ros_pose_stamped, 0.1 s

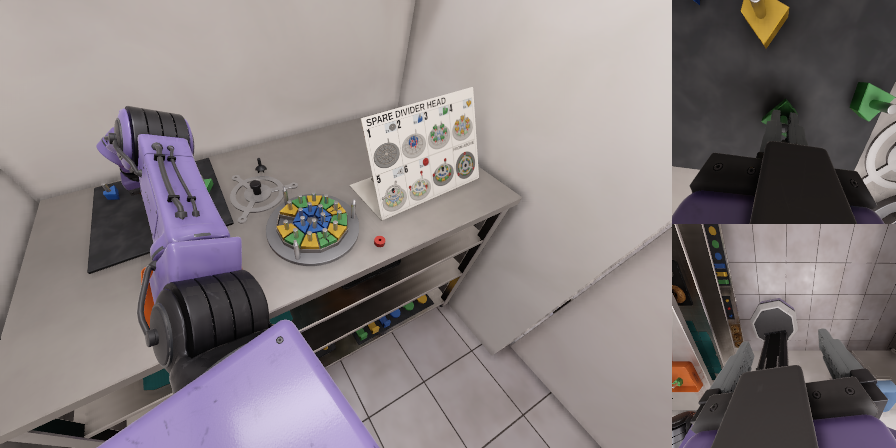R 388 -170 385, 0 0 -100, 0 -100 0, 94. L 62 870 56, 3 21 -98, 99 -17 0, 12. Base. Head 52 48. Camera 99 62 628, 41 53 -74, 79 -62 0
right_pose: {position: {x: 0.3880, y: -0.1705, z: 0.3846}, orientation: {x: -1.000, y: -0.001, z: 0.000, w: 0.001}}
right_gripper: {position: 0.0940}
left_pose: {position: {x: 0.0618, y: 0.8700, z: 0.0560}, orientation: {x: -0.761, y: -0.640, z: -0.081, w: 0.070}}
left_gripper: {position: 0.0119}
base: {forward: 0.0000, left: 0.0000, turn_left: 0.000}
head: {pan: 0.906, tilt: 0.838}

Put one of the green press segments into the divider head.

right_pose: {position: {x: 0.3880, y: -0.1704, z: 0.3846}, orientation: {x: -1.000, y: 0.000, z: 0.000, w: 0.001}}
left_pose: {position: {x: 0.0619, y: 0.8703, z: 0.0583}, orientation: {x: -0.761, y: -0.640, z: -0.081, w: 0.069}}
left_gripper: {position: 0.0000}
base: {forward: 0.0000, left: -0.0001, turn_left: 0.000}
